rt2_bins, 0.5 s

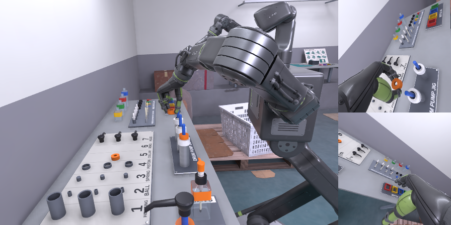R 328 -345 334, 0 0 -100, 100 0 0, 96, tips 15 -12 123, 21 106 124, 4 106 125, -13 107 122, -28 104 102. L 423 104 179, 0 0 -100, -88 48 0, 27, tips 15 -26 124, 24 -68 125, 7 -68 125, -10 -41 56, -22 -41 51. Base. Camera 281 833 413, 20 -93 -31, -98 -19 -4

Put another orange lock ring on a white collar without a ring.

0 128 128 128 128 128 128 0 128 128 128 128 128 128 128 128 128 128 128 128 128 128 128 105 131 129 128 128 128 224 128 128 128 128 128 128 128 128 128 128 127 128 128 127 127 128 128 128
